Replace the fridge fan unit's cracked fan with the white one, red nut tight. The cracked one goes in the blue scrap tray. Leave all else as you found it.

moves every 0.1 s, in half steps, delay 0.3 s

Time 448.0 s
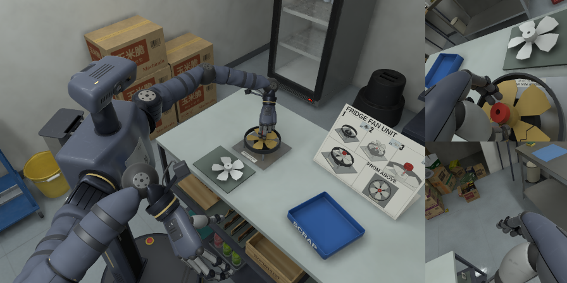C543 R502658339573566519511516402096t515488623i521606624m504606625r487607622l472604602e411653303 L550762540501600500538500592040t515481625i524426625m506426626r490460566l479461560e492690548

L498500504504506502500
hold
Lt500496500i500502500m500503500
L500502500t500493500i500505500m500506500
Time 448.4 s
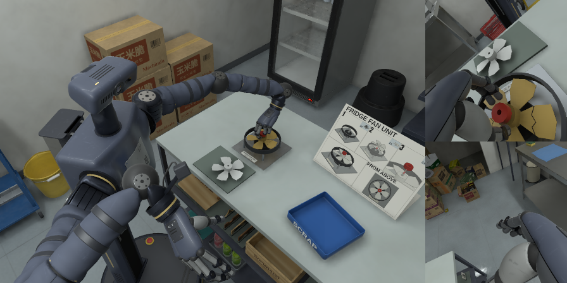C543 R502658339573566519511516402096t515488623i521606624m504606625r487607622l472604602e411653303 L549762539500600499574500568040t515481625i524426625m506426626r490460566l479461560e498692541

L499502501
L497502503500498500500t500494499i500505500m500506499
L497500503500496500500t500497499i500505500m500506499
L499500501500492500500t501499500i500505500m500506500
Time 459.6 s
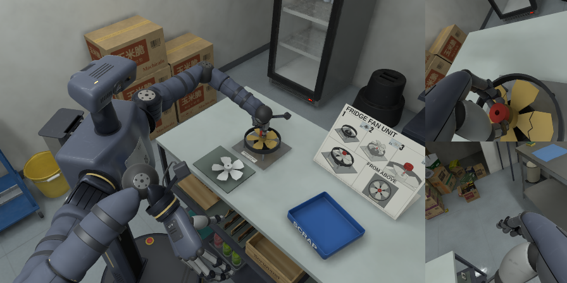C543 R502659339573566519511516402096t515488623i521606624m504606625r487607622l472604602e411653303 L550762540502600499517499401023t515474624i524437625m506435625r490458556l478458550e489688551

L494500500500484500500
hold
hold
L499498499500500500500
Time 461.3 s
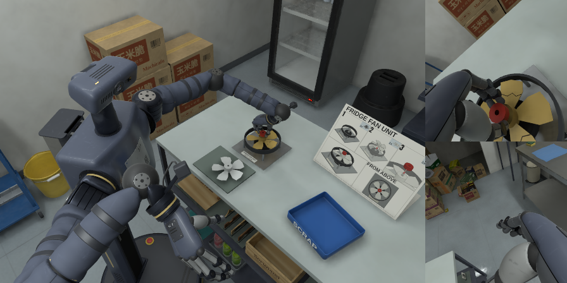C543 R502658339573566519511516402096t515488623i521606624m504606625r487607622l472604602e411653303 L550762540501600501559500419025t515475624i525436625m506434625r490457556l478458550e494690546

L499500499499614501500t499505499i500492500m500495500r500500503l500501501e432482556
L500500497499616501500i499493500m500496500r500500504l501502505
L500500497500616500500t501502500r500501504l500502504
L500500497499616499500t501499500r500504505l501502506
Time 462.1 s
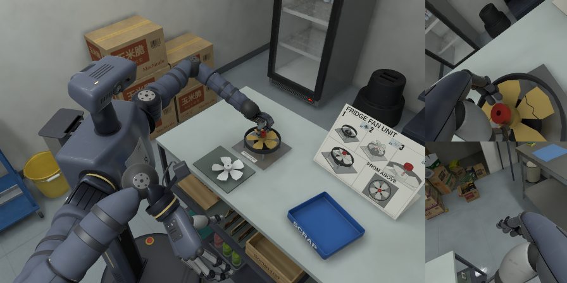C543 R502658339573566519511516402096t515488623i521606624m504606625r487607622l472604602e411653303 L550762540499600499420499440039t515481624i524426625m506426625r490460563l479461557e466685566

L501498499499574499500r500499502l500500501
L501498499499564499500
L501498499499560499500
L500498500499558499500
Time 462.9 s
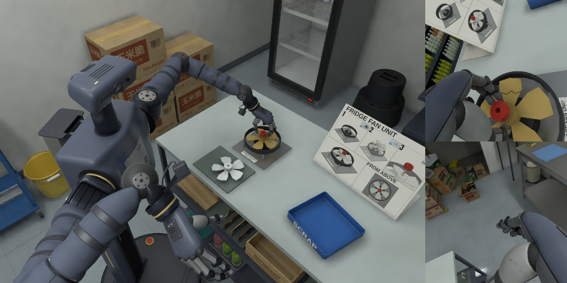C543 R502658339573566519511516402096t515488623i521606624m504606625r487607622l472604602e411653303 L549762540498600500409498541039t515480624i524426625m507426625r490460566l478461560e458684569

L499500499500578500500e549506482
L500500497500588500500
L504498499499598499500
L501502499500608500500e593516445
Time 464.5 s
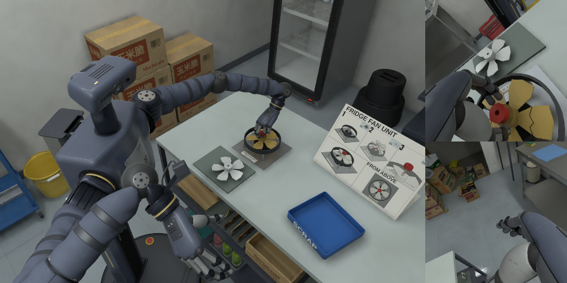C543 R502658340573566519511516402096t515488623i521606624m504606625r487607622l472604602e411653303 L549762540500600500573500568039t515480624i524426625m506426625r490460566l478461560e498691541

L500500500500496500500i500504500m500504500
L500500500500494500500t500497500i500504500m500504500
L500500500500492500500t500497500i500504500m500504500
L500500500500488500500i500504500m500504500
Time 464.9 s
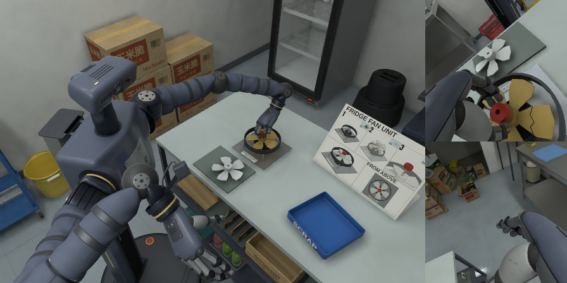C543 R502658339573566519511516402096t515488623i521606624m504606625r487607622l472604602e411653303 L550762540500600500573500569032t515477624i524430625m506430625r490460566l478461560e498691541

L500498500500478500500t500497500i500502500m500499500
L500498500500464500500t500498500i500501500m500501500
L501500501500434500500t501492499i499503499m500503499r500500498l501500498e458486546
L500500503500406500500t502487497i499506498m499506498r500500497
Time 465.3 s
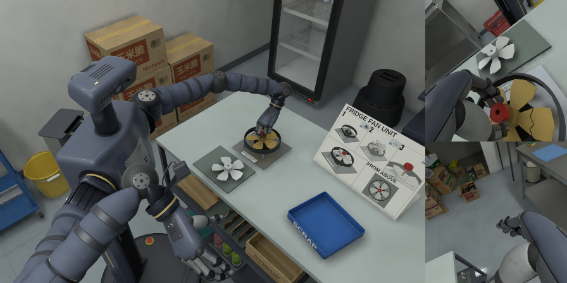C543 R502658339573566519511516402096t515488623i521606624m504606625r487607622l472604602e411653303 L549762540500600501565500576027t515475624i524433625m507433625r490460566l478461560e496691543

L497500503500394500500m499505498l501500497
L496498501500390500500t503487497i499508498m500507498r500500497l501500497
L499498501499390499500r500500497
L499498501499394499500t504488497r500500497l500500498
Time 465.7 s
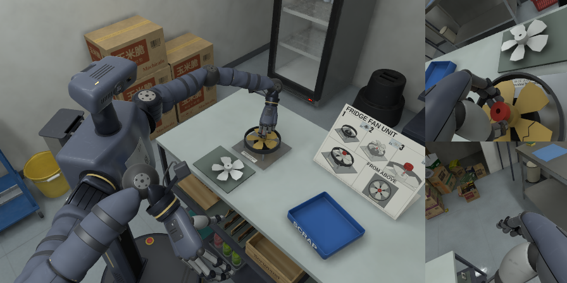C543 R502658339573566519511516402096t515488623i521606624m504606625r487607622l472604602e411653303 L550762540499600501510499600023t513472624i524434625m506434624r490460564l479461558e484689556

L497498500499406499500m500505498r500500497l500500498
L497500500501420499500
L497500500501428499500r500499497l500499498
L497498500499434499500
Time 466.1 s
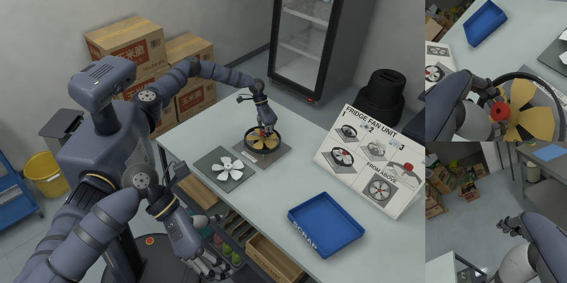C543 R502658339573566519511516402096t515488623i521606624m504606625r487607622l472604602e411653303 L550762540498600500438499579023t514472624i524434625m507435625r490460560l479461555e465685566

L499498499499440499500
L499500499500442500500t504488497r500499498l500499498
L499500499500442500500
L499500499501440499500
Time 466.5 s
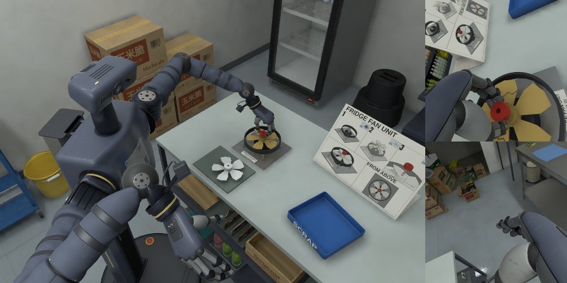C543 R502658339573566519511516402096t515488623i521606624m504606625r487607622l472604602e411653303 L550762540499600499408499540023t514472624i524434625m507435625r490459558l479460553e457684569

L500500497503440500500r499498499l500499499
L500498497501438501500
L500498497500428500500
L501500499501414499500e546504485
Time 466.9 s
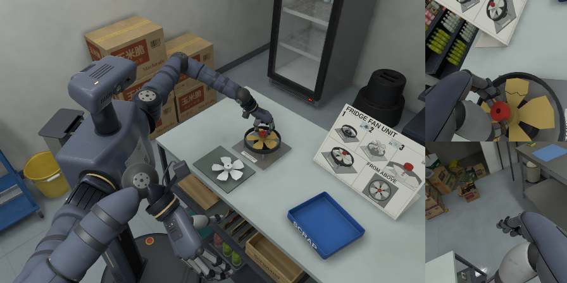C543 R502658339573566519511516402096t515488623i521606624m504606625r487607622l472604602e411653303 L549762540499600499400499497023t514472624i524434625m507435624r490458556l478459551e457684569

L501498499501402499500
Re499500501 L501498499503394500500e579504466
L503500497501390501500
L504498499501390501500
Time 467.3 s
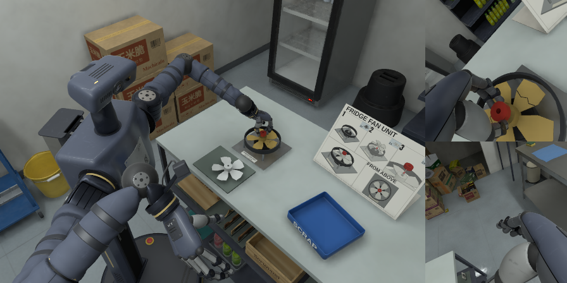C543 R502658339573566519511516402096t515488623i521606624m504606625r487607622l472604602e411652303 L549762540500600498420499440023t515473624i524434625m507435624r490457556l478458550e465685566

L503498500501390501500
L503498500501390501500t505486496m499504499e573512444
L503500500503390503500
L503498500503390503500
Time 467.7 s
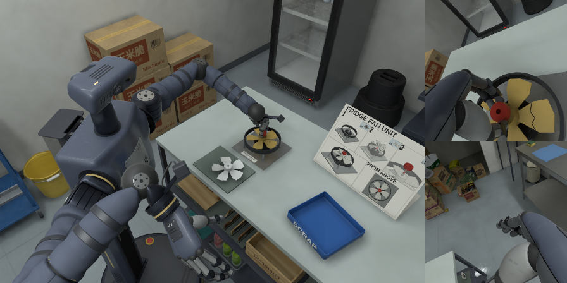C543 R502658339573566519511516402096t515488623i521606624m504606625r487607622l472604602e411653303 L549762540501600498489498401023t514473624i524435625m507436624r490457556l478458550e482687557

L503498500501412501500e540512458
L501500501501454501500
hold
L500498503500498500500
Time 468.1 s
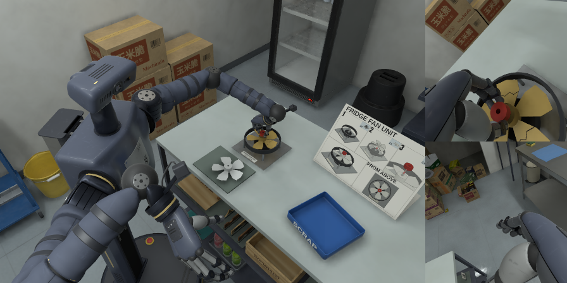C543 R502659339573566519511516402096t515488623i521606624m504606625r487607622l472604602e411653303 L549762539501600500560499420023t514472624i524434625m506435625r490457556l478458550e494690546

hold
hold
L503500503500510500500t502493498i499505499m500502499
L503498503500526500500t500499500i500501500m500501500
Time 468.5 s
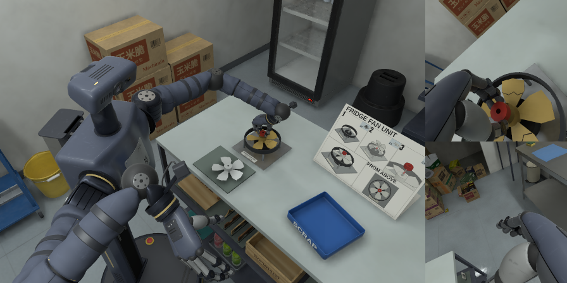C543 R502658339573566519511516402096t515488623i521606624m504606625r487607622l472604602e411653303 L549762539501600500564499423023t515473624i524434625m506435625r490457556l478458550e494690546

L503498503500560500500t500501500i500499500m500499500
L503500503501592499500t500503500i500497500m500497500
L503500503501608499500t500503500i500496500m500496500e444482551
L501498501500610500500t500505500i500495500m500493500r500501502l500501501
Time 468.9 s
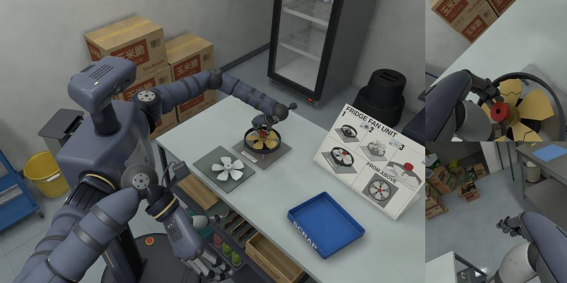C543 R502658339573566519511516402096t515488623i521606624m504606625r487607622l472604602e411653303 L549762540501600499546499411025t515474624i524433625m505435625r490457556l478458550e492689548

L500500500500610500500i500496500m501494500r500502504l500501503
L497502500500612500500r501503505l501502506
L499500501500612500500r500501506l501501504
L499500501500610500500i500499500
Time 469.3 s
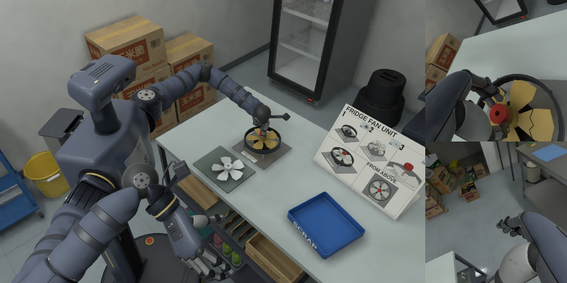C543 R502658339573566519511516402096t515488623i521606624m504606625r487607622l472604602e411652303 L550762540500600499467499405036t515479624i524428625m506428625r490458557l478459552e479686559

L499500501499600499500r500500504l500500502
L499500501499590499500r500500502
L500500500499580499500r500500502
L501500501499568499500r500500502l500500502
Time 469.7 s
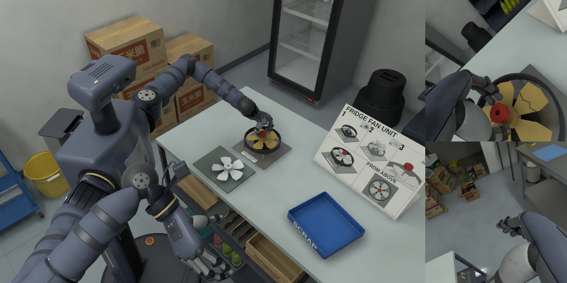C543 R502658339573566519511516402096t515488623i521606624m504606625r487607622l472604602e411652303 L550762540499600499409499458039t515480624i524426625m506426625r490459563l478460556e462684568

L501500501499560499500
L500500503500556500500
L500500503500556500500l501501501
L501500501500558500500
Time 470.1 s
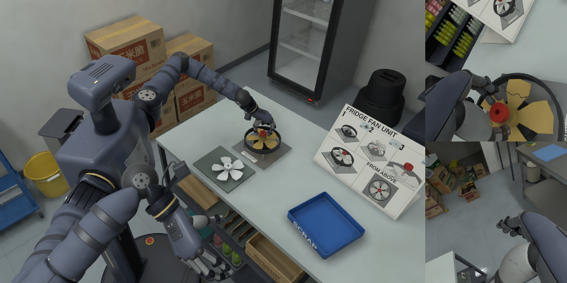C543 R502658339573566519511516402096t515488623i521606624m504606625r487607622l472604602e411652303 L550762539499600499400499510039t515480624i524426625m506426625r490459566l478460559e457683569

L503500500500558500500
L501500499500558500500
L499500499500564500500
L499498499500576500500
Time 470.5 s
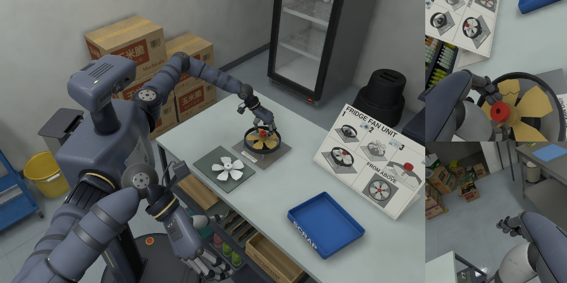C543 R502658339573566519511516402096t515488623i521606624m504606625r487607622l472604602e411652303 L550762540499600500413499549039t515480624i524426625m506426625r490460566l479461560e459683569

L500498497497586500500e562508476
L501500499497596500500
L503496500500606500500
L499502499501612501500
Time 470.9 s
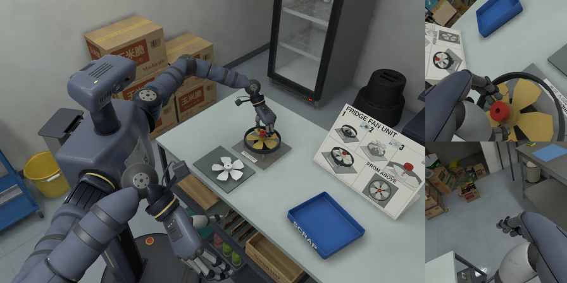C543 R502658339573566519511516402096t515488623i521606624m504606625r487607622l472604602e411652303 L549762540498600500451499587039t515480624i524426625m506426625r490460566l479461560e468685565

L500502497500612500500e599516421
L499502499500610500500
L500498500503604500500
L497500500504566502500
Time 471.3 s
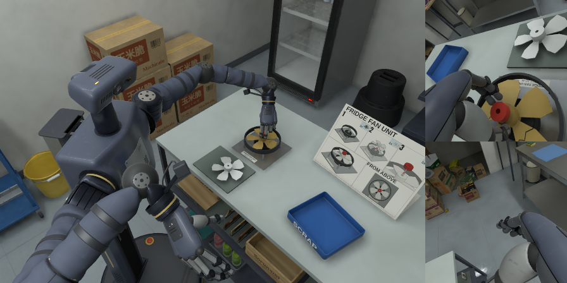C543 R502658339573566519511516402096t515488623i521606624m504606625r487607622l472604602e411653303 L550762540500600500529500596039t515480624i524426625m506426625r490460566l479461560e488689552

L499500501503524503500
L498502504501504501500
hold
Lt500496500i500504500m500503500
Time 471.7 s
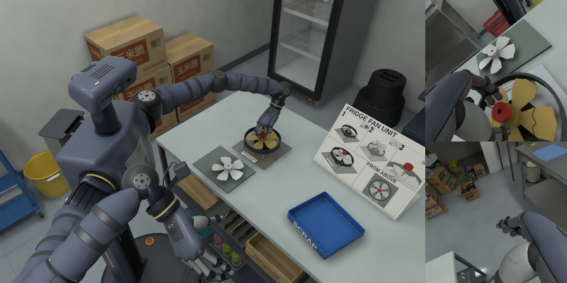C543 R502659339573566519511516402096t515488623i521606624m504606625r487607622l472604602e411653303 L550761539500600500571500571039t515480624i524426625m506426625r490460566l479461560e498691542

L499502499i500505500m500504500
L497502500501498499500t500496500i500505500m500504500
L497502503501496499500t500496500i500505500m500504500
L497500503500494500500i500505500m500504500
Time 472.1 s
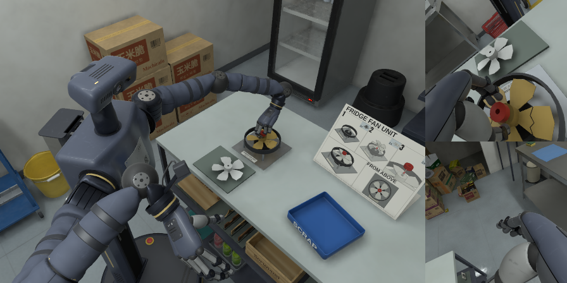C543 R502658339573566519511516402096t515488623i521606624m504606625r487607622l472604602e411653303 L550762540500600500571500570033t515477624i524429625m506429625r490460566l479461560e498691541

L499500501500492500500t500497500i500505500m500504500
L500500500500488500500t500501500i500505500m500504500
L500500500500478500500t501499500i500501500m500501500
L500500500500464500500t501493499i499503499m500503499r500500498l500500499
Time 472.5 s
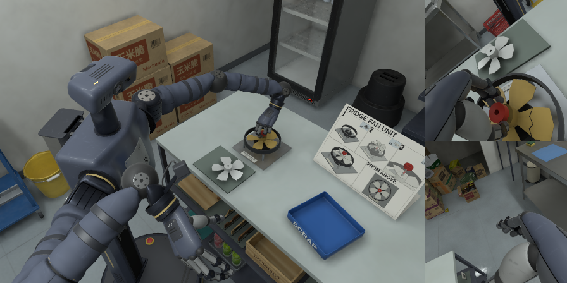C543 R502658339573566519511516402096t515488623i521606624m504606625r487607622l472604602e411653303 L549762540500600501568499573026t514475624i524434626m506433625r490460566l479461560e496691543

L501500501500434500500t502486497i499505498m500505498r500500497l500500497e458490546
L501500501500408500500t502485497i499506498m499506498l501500497
L501498501499394499500i499508498m499508498r500500497
L501498501499392499500t501487497m499508497r500500497l501499497
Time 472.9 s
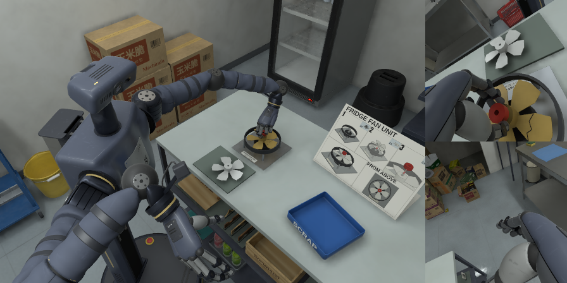C543 R502658339573566519511516402096t515488623i521606624m504606625r487607622l472604602e411653303 L549762540500600502544499590024t515473624i524436625m507433625r490460565l479461558e491690549

L501498501499392499500e408476559
L500500503500394497500r500500497
L500500503500408497500m500508497r500500497l500500498
L501500504500422500500
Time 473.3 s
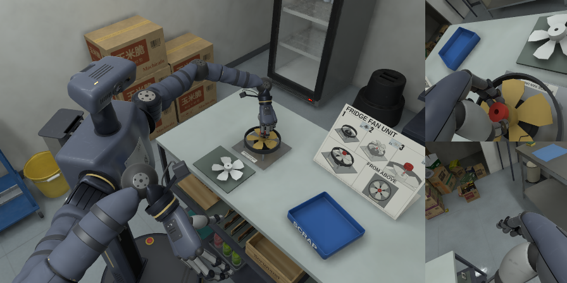C543 R502658339573566519511516402096t515488623i521606624m504606625r487607622l472604602e411653303 L549762540498600501467498594023t515472624i524435626m506433625r490460561l479460555e472686563

L501500504500430500500t500487496r500499497l500500498
L501500504501436499500
L500500503501440499500
L498500504501442499500r499499499l500499499
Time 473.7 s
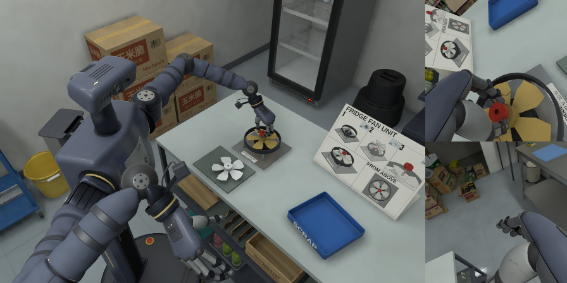C543 R502658339573566519511516402096t515488623i521606624m504606625r487607622l472604602e411652303 L549762539498600500419498558023t516472624i524436626m506433625r490460558l479460553e460684568

L500500506501444499500
L500500506500440500500
L498500504500436500500r500499499l500499500
L498500504503436500500
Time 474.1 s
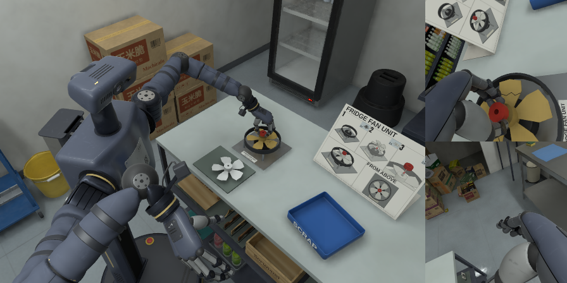C543 R502658339573566519511516402096t515488623i521606624m504606625r487607622l472604602e411652303 L549762539499600499402499519023t515472624i524436626m506433625r490458557l479459551e456684570

L498500504503428500500
L498500504501412501500
L498500504501400501500e565504476
L498500504501396501500
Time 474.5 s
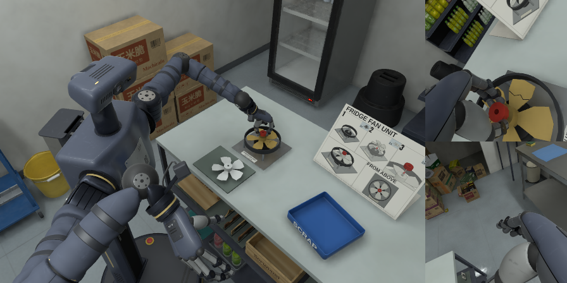C543 R502658339573566519511516402096t515488623i521606624m504606625r487607622l472604602e411652303 L549762539500600499404499471023t515472624i524436626m506433625r490458556l478458551e459684569

L498498504501394501500
L497500503501392501500e583506452
L497500503501390501500
L496498501501392501500
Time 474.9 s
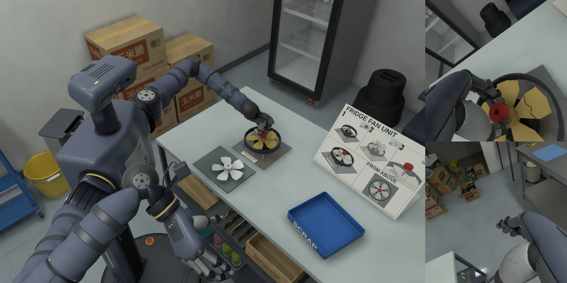C543 R502659339573566519511516402096t515488623i521606624m504606625r487607622l472604602e411652303 L550762540500600498451499413023t516473624i524436626m506434625r490458556l478458551e474686562

L496498501501392501500
L496498501500392500500e550514451
L494498500500414500500
L496498498499456501500
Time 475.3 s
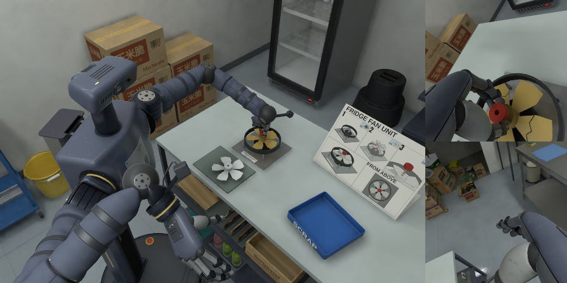C543 R502658339573566519511516402096t515488623i521606624m504606625r487607622l472604602e411653303 L550762540501600499529499404023t515473624i524437625m506434625r490458556l478458551e489688551

L496498498499488501500
Lt499486496m500506498
hold
L499498499500500500500
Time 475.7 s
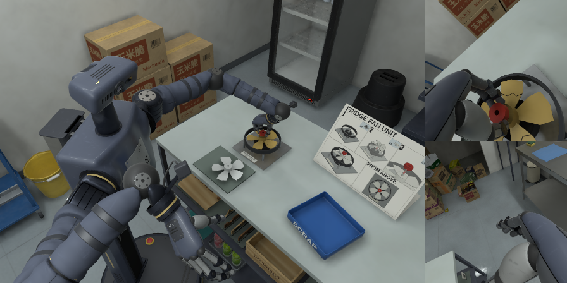C543 R502658340573566519511516402096t515488623i521606624m504606625r487607622l472604602e411653303 L550762540501600499565499424023t515474624i524437625m506435625r490458556l478458551e494690546

hold
hold
hold
L499498499500514500500t499490498i499504499m500504499
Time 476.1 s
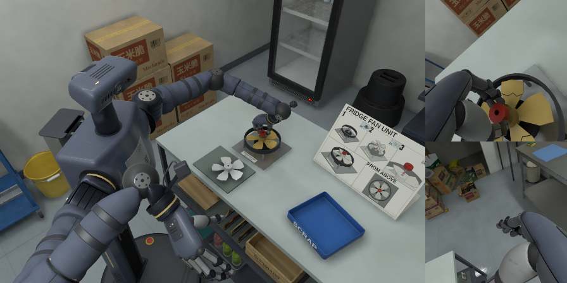C543 R502658339573566519511516402096t515488623i521606624m504606625r487607622l472604602e411653303 L550762540501600500566499425023t515474624i524437625m507434625r490458556l478458551e495690545

L499498499500530500500t500498500i500501500m500501500
L499498499499560499500t500501500i500499500m500499500
L497500500499592499500t500502500i500498500m500498500
L500500500500608500500t499503500i500497500m500496500
L500498500500612500500t499505500i500493500m500494500r500500501l500500501e439480552
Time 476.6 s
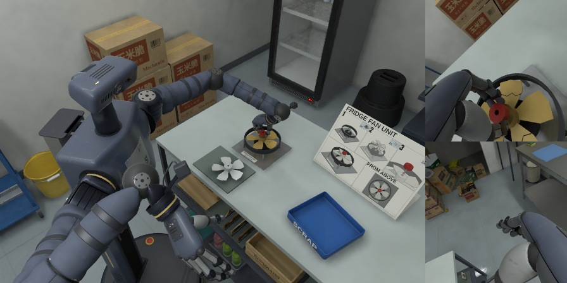C543 R502658339573566519511516402096t515488623i521606624m504606625r487607622l472604602e411653303 L550762540500600500554500416025t516474624i524436626m507434625r490458556l478458551e492689548

L500498500499612499500t499506500i500492500m500494500r500500503l501502503
L499500499499612499500t499503500r500501503l501503504
L499500499499612499500i499497500r500502507l500501503
L500498497500610497500t500499500l500500502
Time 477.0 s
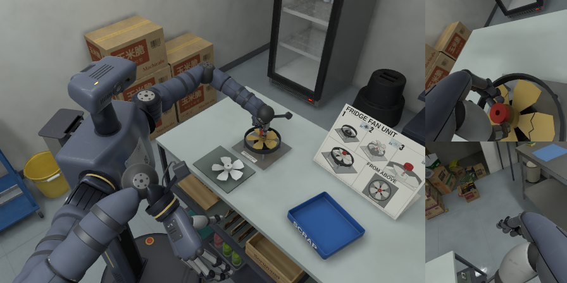C543 R502659339573566519511516402096t515488623i521606624m504606625r487607622l472604602e411653303 L550762540500600499480499402034t516479624i524431626m507429625r490458557l478458552e479686559

L501496499500604497500r500500504l500500502
L499498499499598499500r500500502
L499498499499586499500r500500502l500500502
L501498499500572497500
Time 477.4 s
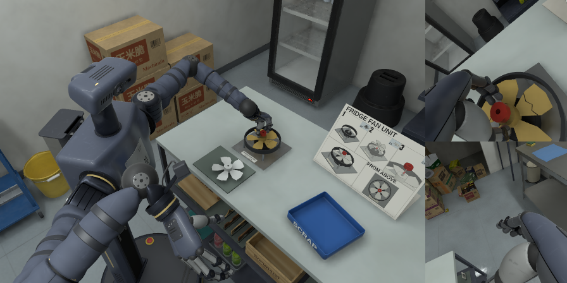C543 R502658339573566519511516402096t515488623i521606624m504606625r487607622l472604602e411653303 L549762540499600499422498438040t515481624i524426626m507426625r490460563l478460555e466685566

L501498499500564497500l501500502
L500498500499560499500
L500498500499558499500
L501498501499556499500l500500501
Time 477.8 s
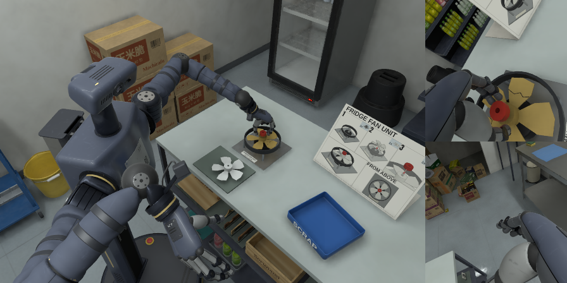C543 R502658339573566519511516402096t515488623i521606624m504606625r487607622l472604602e411653303 L549762540498600500400498502040t515481624i523426626m507426625r490460566l478460558e456684570

L501498499499556499500
L501498499500560500500e526496493
L500500500500568500500
L500500497499574499500
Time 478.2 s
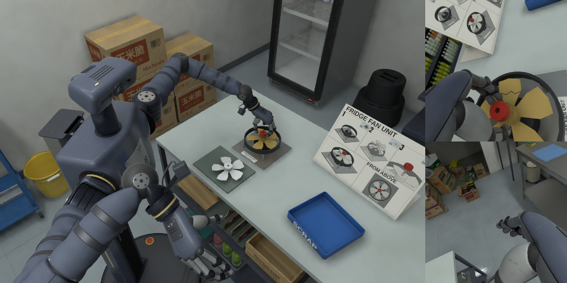C543 R502658339573566519511516402096t515488623i521606624m504606625r487607622l472604602e411653303 L549762540499600500410499543040t515481624i523426626m507426625r490460566l479461559e458685569

L500500497499582499500
L501500499500594500500e575510464
L501500499500604500500
L501498499500608500500
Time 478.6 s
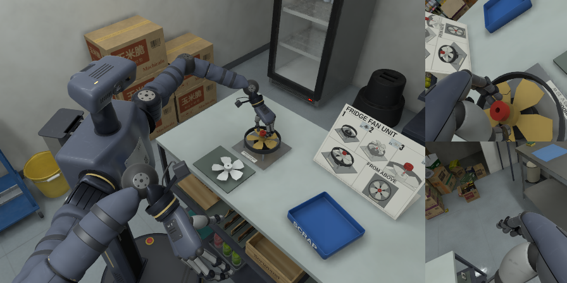C543 R502658339573566519511516402096t515488623i521606624m504606625r487607622l472604602e411653303 L549762540499600500442499582040t515481624i523426626m507426625r490460566l479461559e467686566

L499502499501610501500
L499500499503610500500e593512421
L499500499501592501500
L500498500501550501500
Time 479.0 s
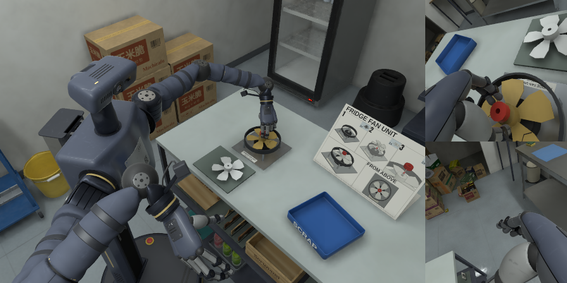C543 R502658339573566519511516402096t515488623i521606624m504606625r487607622l472604602e411652303 L550762540500600500515500599040t515481624i523426626m507426625r490460566l479461559e486689553

hold
L498500504503502500500
hold
Lt500495500i500506500m500505500
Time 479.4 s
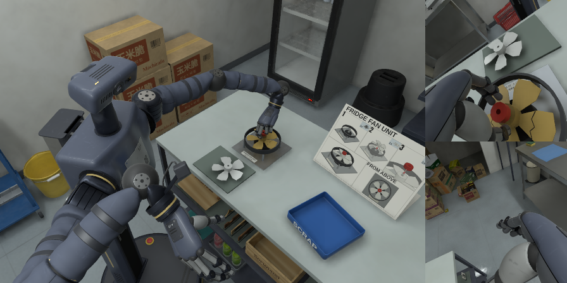C543 R502659339573566519511516402096t515488623i521606624m504606625r487607622l472604602e411652303 L550761539500600500563500578040t515481624i523426626m507426625r490460566l479461559e496690544

L499500501
L497498500500498500500t500495500i500506500m500505500
L499498501500496500500t500495500i500507500m500505500
L499500501500494500500t500495500i500506500m500505500
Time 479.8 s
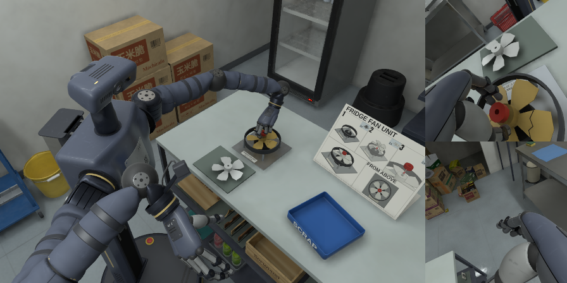C543 R502658339573566519511516402096t515488623i521606624m504606625r487607622l472604602e411652303 L550762540500600501563499578035t515478625i523429626m507428625r490460566l479461559e496690544

L499500501500492500500t500501500m500503500
L499500501500486500500t501495499i500503499m499502499
L500500500500474500500t501489497i499505498m499504498r500500497l500500498
L501500501500456500500t502483495i499507497m499506497l501500497
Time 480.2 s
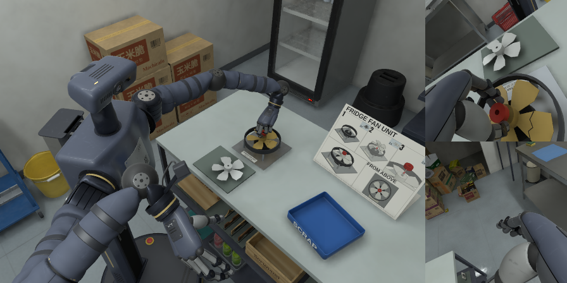C543 R502658339573566519511516402096t515488623i521606624m504606625r487607622l472604602e411652303 L549761540500600501560499580026t515475625i524435626m507433626r490460566l479461559e494690545

L500500503500426500500t502486497i499506498m500505498r500500497
L499500501500404500500t502489498r500500497l501499497e423480567
L499498501499396499500t502489498i499508498m500507498r500500497
L500498503499394499500t503488497i498509498r500500497l500500498
